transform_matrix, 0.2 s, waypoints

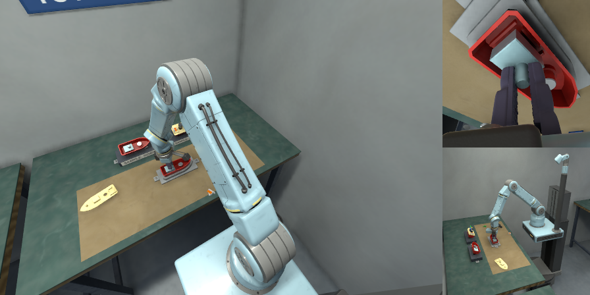R 542 99 57, 0 -1 -100, 87 -49 0, 11. Base. Camera 8 145 714, 58 -34 -74, -50 -86 0
matrix: 0.486 0.874 -0.004 0.542 0.874 -0.486 -0.006 0.099 -0.007 0.000 -1.000 0.057; gripper: 0.011
base: 0.000 0.000 0.000

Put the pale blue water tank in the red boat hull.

matrix: 0.486 0.874 -0.003 0.542 0.874 -0.486 -0.006 0.099 -0.007 0.000 -1.000 0.051; gripper: 0.000
